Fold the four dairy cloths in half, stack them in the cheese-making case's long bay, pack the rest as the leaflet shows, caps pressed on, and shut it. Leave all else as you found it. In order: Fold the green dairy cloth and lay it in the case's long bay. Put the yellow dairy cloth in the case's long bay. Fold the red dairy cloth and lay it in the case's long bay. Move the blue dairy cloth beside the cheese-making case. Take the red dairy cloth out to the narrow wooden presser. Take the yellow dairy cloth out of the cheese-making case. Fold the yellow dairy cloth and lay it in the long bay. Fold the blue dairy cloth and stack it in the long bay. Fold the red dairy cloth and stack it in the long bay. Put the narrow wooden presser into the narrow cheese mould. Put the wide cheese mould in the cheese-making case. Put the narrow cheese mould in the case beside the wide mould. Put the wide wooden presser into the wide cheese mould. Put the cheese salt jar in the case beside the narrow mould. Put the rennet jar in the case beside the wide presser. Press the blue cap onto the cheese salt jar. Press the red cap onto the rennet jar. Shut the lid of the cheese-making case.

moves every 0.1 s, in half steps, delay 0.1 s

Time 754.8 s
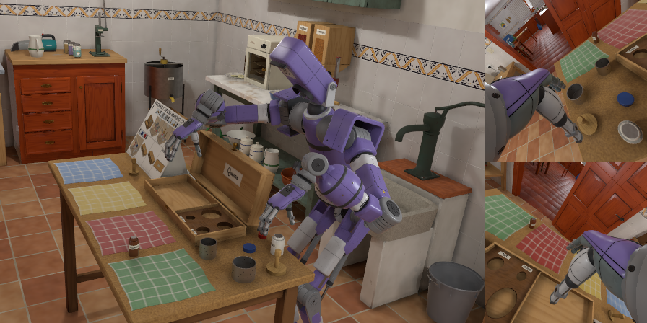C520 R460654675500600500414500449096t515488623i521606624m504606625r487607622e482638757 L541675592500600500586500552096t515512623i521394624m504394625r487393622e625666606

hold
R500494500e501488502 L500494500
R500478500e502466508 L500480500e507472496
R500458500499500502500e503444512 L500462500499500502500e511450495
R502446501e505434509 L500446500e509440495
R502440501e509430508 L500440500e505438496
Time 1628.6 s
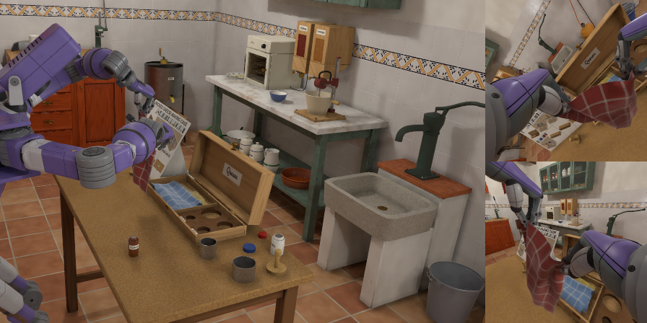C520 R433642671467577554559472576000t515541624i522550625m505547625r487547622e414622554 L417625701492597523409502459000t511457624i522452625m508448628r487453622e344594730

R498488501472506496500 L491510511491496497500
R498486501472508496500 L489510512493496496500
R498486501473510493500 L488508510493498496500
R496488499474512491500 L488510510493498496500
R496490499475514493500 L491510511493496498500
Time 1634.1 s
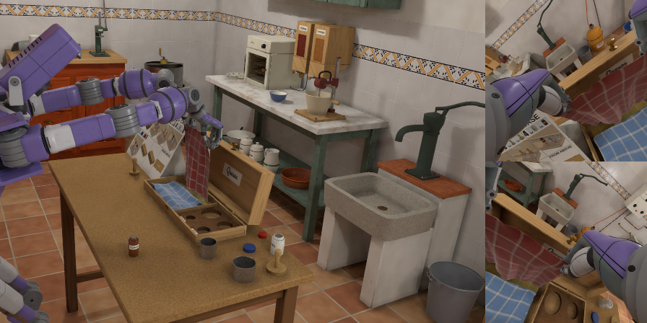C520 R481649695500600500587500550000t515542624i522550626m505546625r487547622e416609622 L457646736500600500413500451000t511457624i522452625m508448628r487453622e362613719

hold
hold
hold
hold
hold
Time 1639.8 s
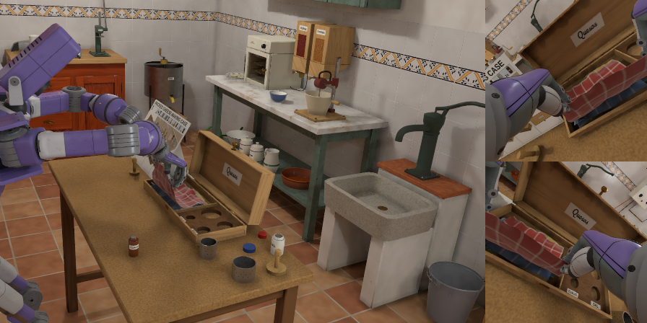C520 R451683677500600500587500550000t515542624i522550626m505546625r487547622e423614591 L428680719500600500413500451000t511457624i522452625m508448628r487453622e339627743

R526506511 L525506513
R529508512 L526508517
R529508512 L528510517
R527510513 L526514517
R525514513 L526516517e516502489
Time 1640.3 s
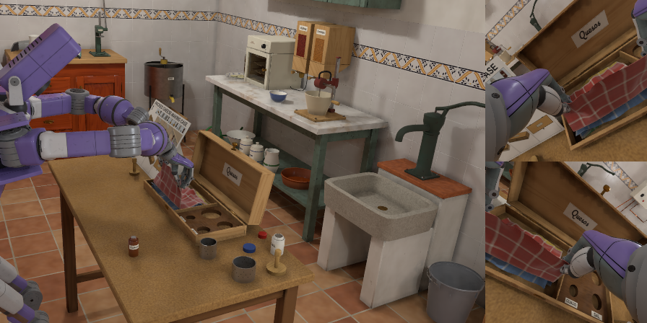C520 R457684680500600500587500550000t515542624i522550626m505546625r487547622e423617595 L435682722499600500413500451000t511457624i522452625m508448628r487453622e343629740

R524516512 L526518517
R524516512 L526518517
R525518513 L524520518
R525518513e498510521 L524520518
R522518512e497510520 L522522517
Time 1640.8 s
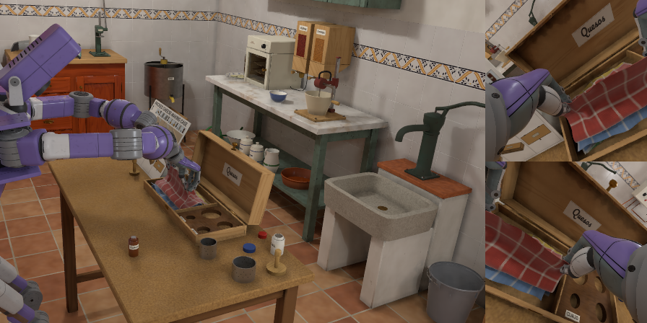C520 R463689684499600500587500550000t515542624i522550626m505546625r487547622e423620600 L442687726499600500413500451000t511458624i522452625m508448628r487453622e347631737

R522520510e497512520 L521524515
R522522510 L521526515
R522522510 L521526515
R522524510 L519526515
R522524510 L517526514
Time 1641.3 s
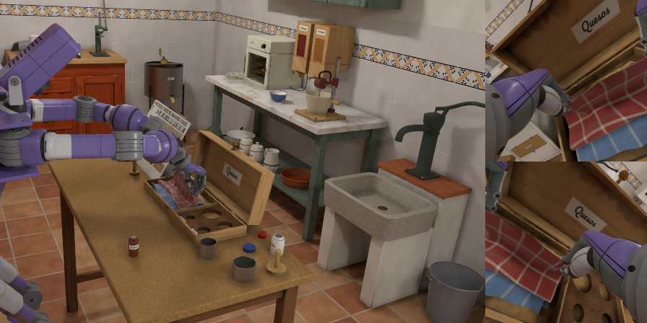C520 R469694687499600500587500550000t515542624i522550626m505546625r487547622e423624606 L447693730499600500413500451000t511458624i522452625m508448628r487453622e352634732

R519524509 L516524512
R517520508 L514522511
R512514505 L509518508
R509508503 L506512507
R504504501
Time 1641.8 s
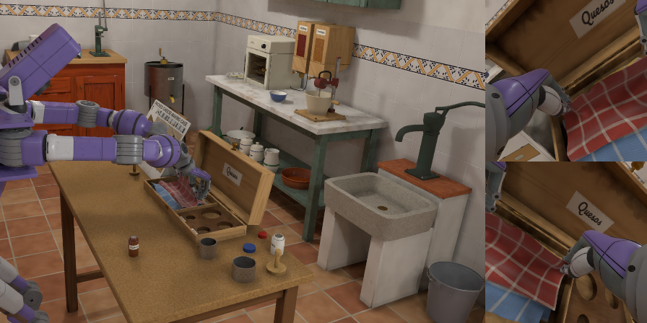C520 R473699690499600500587500550000t515542624i522550626m505546625r487547622e422629611 L451699732500600500413500451000t511458624i522452625m508448628r487453622e355638728

hold
hold
R496496495 L494496500
R491490492 L489490497
R486482489 L484480494
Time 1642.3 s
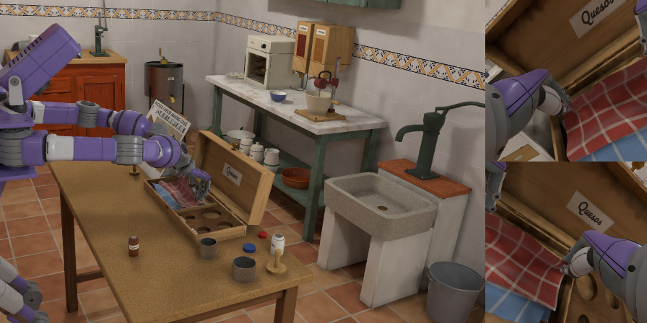C520 R472699690500600500587500550000t515542624i522550626m505546625r487547622e422629611 L451698732500600500413500451000t511458624i522452625m508448628r487453622e355638728

R483476486 L481474491
R479472485 L478472488
R478470483 L475470487
R476470484e503470474 L473470487e480476523
R476472482 L473470487
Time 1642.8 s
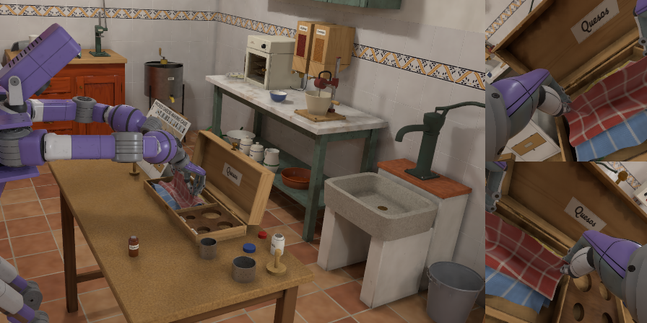C520 R467693686500600501587500550000t515542624i522550626m505546625r487547622e423625605 L446692728500600500413500451000t511458624i522452625m508448628r487453622e351635733

R476472482 L471474486
R476472484 L473474485
R476474482 L470478484
R476478482 L470482484
R474486483 L466490483
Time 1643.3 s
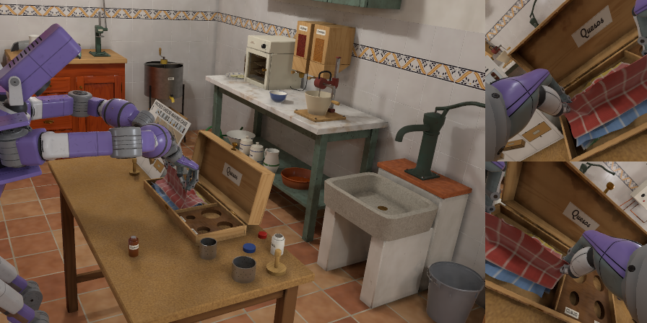C520 R461686682500600501587500550000t515542624i522550626m505546625r487547622e423619599 L438685724500600500413500451000t511458624i522452625m508448628r487453622e346630738

R474496483 L466500483
R476506484 L471512486
R484514488 L478518490
R501516498 L496520499
R517514508e500504513 L514518511
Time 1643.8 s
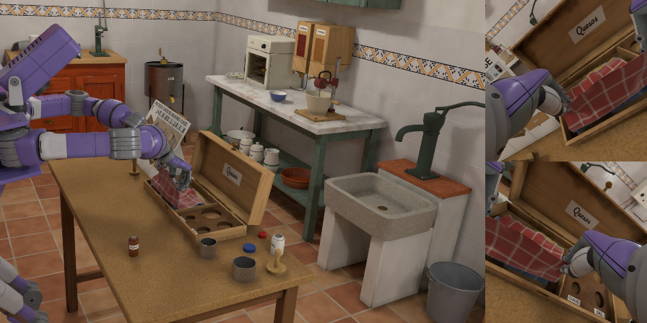C520 R455687679500600500587500550000t515542624i522550626m505546625r487547622e424618594 L432687720500600500413500451000t511458624i522452625m508448628r487453622e342631741

R527512513e499500523 L524518518
R530514516e499508525 L528520519
R530520516 L528522519
R529524514 L527526519
R530524516 L527524519
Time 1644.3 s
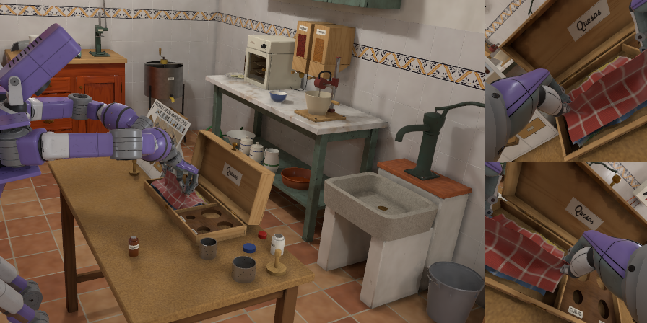C520 R462692683499600500587500550000t515542624i522550626m505546625r487547622e423620600 L439692724500600500413500451000t511458624i522452625m508448628r487453622e346633738

R527526515 L524526518
R527524515 L527524519e520508482
R529522514 L527522519e520506482
R525518513 L524518518
R522516510 L521514515
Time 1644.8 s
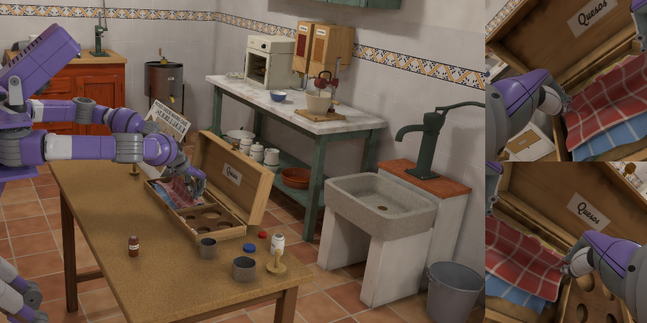C520 R469698687499600500587501550000t515542624i522550626m505546625r487547622e423626607 L446698729499600500413500451000t511458624i522452625m508448628r487453622e351636733

R517508508 L517506514
R512506505 L513504509
R507502502 L506502507
hold
hold
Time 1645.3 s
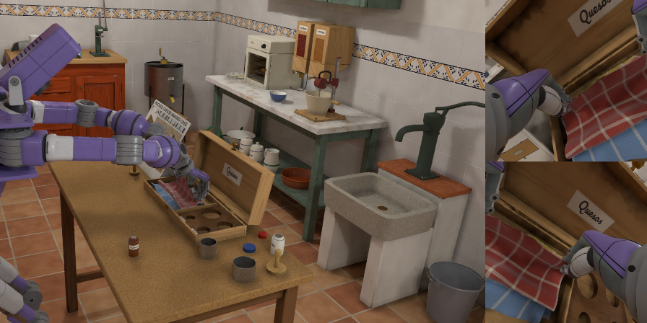C520 R472700689500600500587500550000t515542624i522550626m505546625r487547622e422629611 L449699731500600500413500451000t511458624i522452625m508448628r487453622e354638730

hold
R501502498 L496504501
R501504498 L493506498
hold
hold
hold
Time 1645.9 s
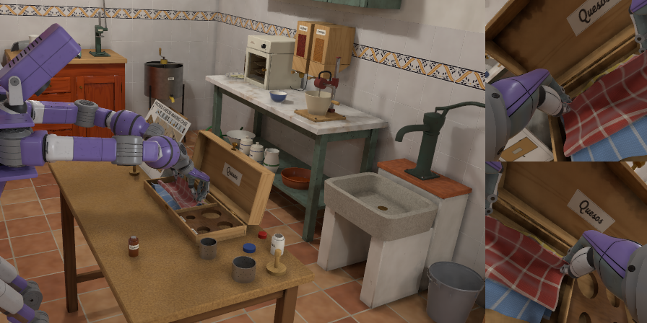C520 R472700689500600500587500550000t515542624i522550626m505546625r487547622e422629611 L448700730500600500413500451000t511458624i522452625m508448628r487453622e353638730

Rt503527486i497482491m500493495r500502500 Lt507472486i497516492m497514492r500498500
Rt501512494i498495497m499504498r500508500 Lt505488495i499501499m497503496r500490501
Rt500493499i499510500m499515500r500515500 Lt504507499i500488500m496491497r500486501
Rt500485501i499514501r500516500 Lt504515501i499483501m498490498r500486500
Rt499482502i499516500m500515501 Lt505517502i499483500m498487499r501492499
Rt499488501i500509499m500510500r500506500 Lt502512501i499490500m499492500r500493499
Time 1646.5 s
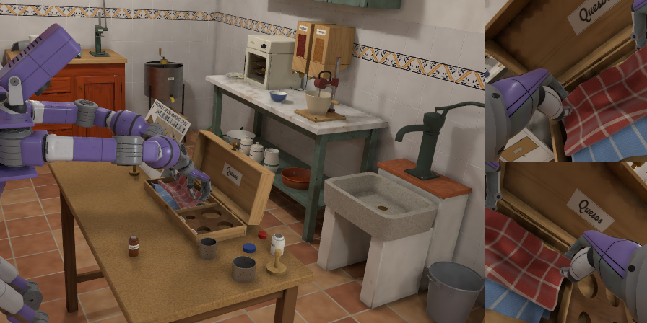C520 R472700689500600500587500550011t515534624i521561626m504559625r487562622e422629610 L448700731500600500413500451012t515466624i522439626m505439625r487439622e353638731

Rt500496500i500502499m500505500 Lt500504500i500497500m499497500
Rt500501500 Li500501500
Lt499499500
Rt500501500 Lt500499500
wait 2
R500490500 L502492499
R501478502 L502480501
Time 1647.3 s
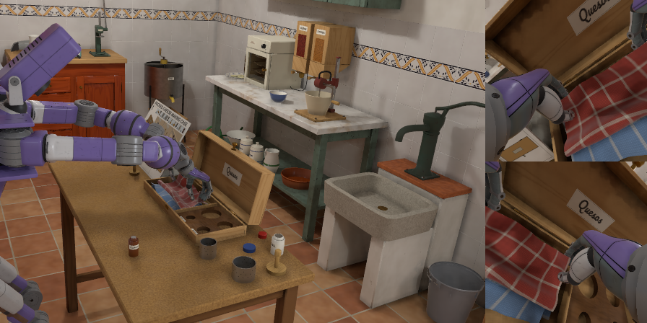C520 R472700689500600500587500550023t515528624i521566625m504566625r487566622e422629610 L448700731500600500413500451023t515472624i521434625m504434626r487434622e353638731

R500462500 L500464500
R499454498e502468493 L498456499
R494448495 L493452496
R487448491 L486450494
R480454483 L476456490e479470521
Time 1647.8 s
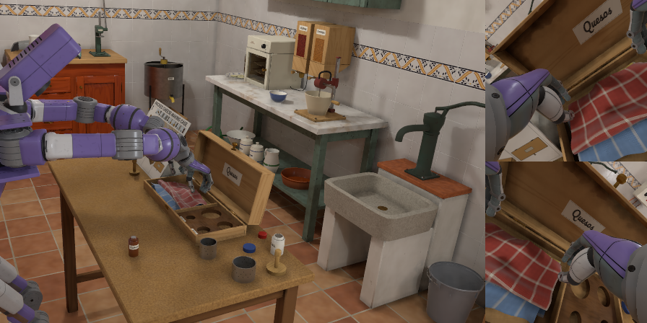C520 R471691689500600500587500550023t515528624i521566625m504566625r487566622e422623608 L448691730500600500413500451023t515472624i521434625m504434626r487434622e352634732

R474464474 L466466489
R468470468 L456472486
R463472465 L452474485
R463476465 L451476483
R464476465 L452476485
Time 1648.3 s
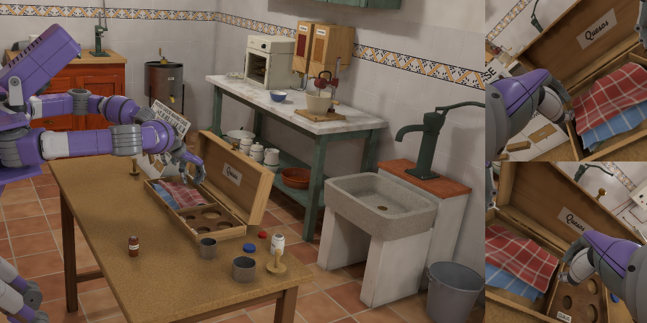C520 R464681682500600500587500550023t515528624i521566625m504566625r487566622e423616598 L438682727500600501413500451023t515472624i521434625m504434626r487434622e345628739

R469480467e497476463 L459478487
R472482471 L463482488
R480486481 L474488491
R486494488 L482494495
R494496493 L491494498
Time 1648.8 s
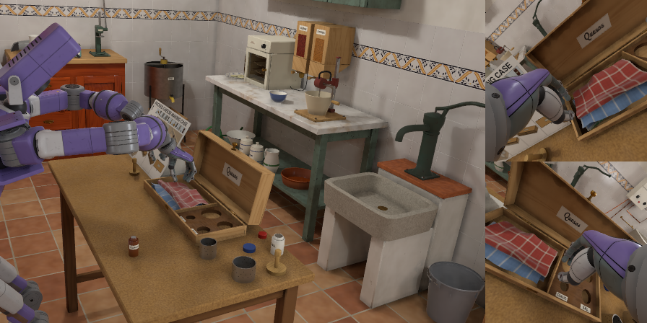C520 R456676674500600501587500550023t515528624i521566625m504566625r487566622e423612588 L428676724500600501413500451023t515472624i521434625m504434626r487434622e337626744

hold
hold
hold
L491502511500498500500t500506500i500495500m500494500r500494500
L478504525500496500500t500507500i500493500m500493500r500493500
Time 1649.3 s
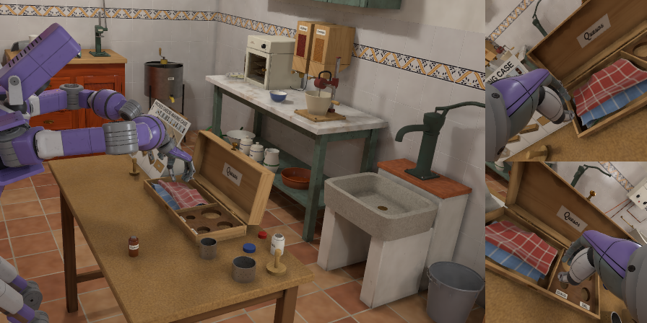C520 R455675673500600500587500550023t515528624i521566625m504566625r487566622e422611587 L427676724500600500413500451023t515472624i521434625m504434626r487434622e336625744

L464504542500492500500e462496520
L457504550500492500500r500497500e452496522
L451506558500490500500e444500523
L447506562500490500500e440502522
L446508564500490500500e437502521
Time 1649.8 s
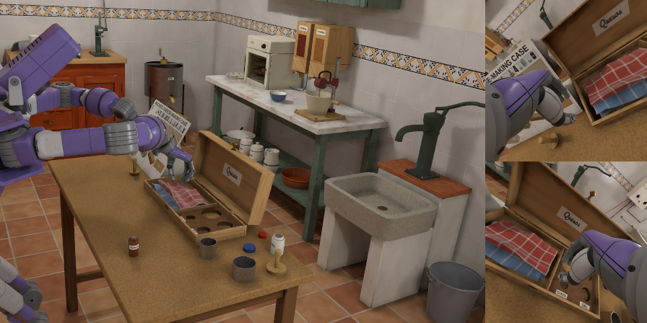C520 R455675673500600500587500550023t515528624i521566625m504566625r487566622e422611587 L416677736500600501417500445037t515479624i521427625m504427626r487427622e326625749

L447508566498490501500e438504516
L448506563500490500500e443504513
L448512565500490500500e447504510
L452522564501492502500
L461524564500494500500
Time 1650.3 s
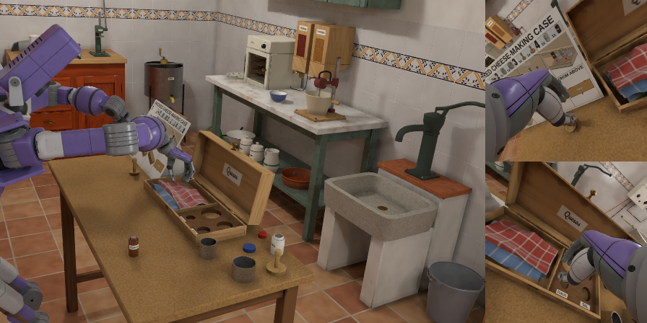C520 R455675673500600500587500550023t515528624i521566625m504566625r487566622e423612587 L402680753500600500422500437037t515479624i521427625m504427626r487426622e310627754

L465538556500494500500
L472546546
L485554525
L495556510
L500546500
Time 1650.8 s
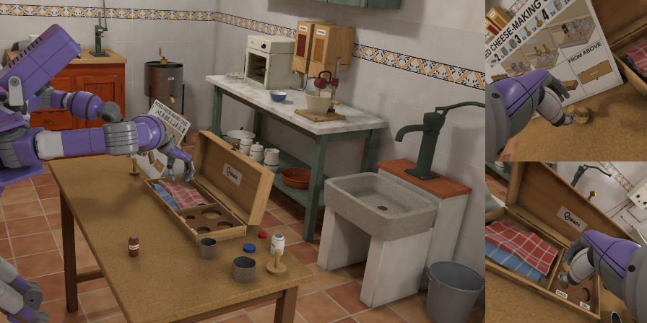C520 R455675673500600500587500550023t515528624i521566625m504566625r487566622e422612587 L395691765500600500424500435037t515479624i521427625m504427626r487426622e302630754

L501530498
L499514498
hold
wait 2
Lt500495500i500505500m500506500r500505500
L498500499
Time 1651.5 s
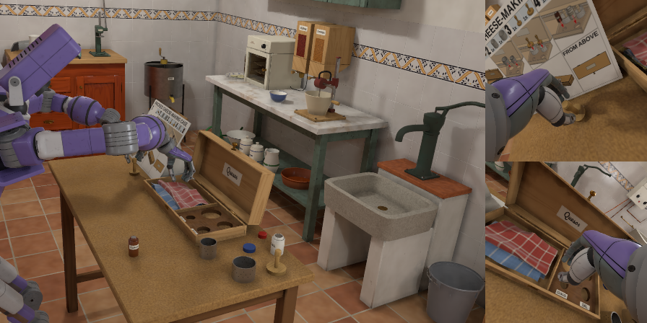C520 R455675673500600500587500550023t515528624i521566625m504566625r487566622e422612587 L395696765500600500424500435037t515479624i521427625m504427626r487426622e302633754

Lt500495500i500505500m500506500r500505500
Lt500496500i500505500m500506500r500505500
Lt500496500i500505500m500506500r500505500
Lt500496500i500505500m500506500r500506500
Lt500496500i500506500m500506500r500506500
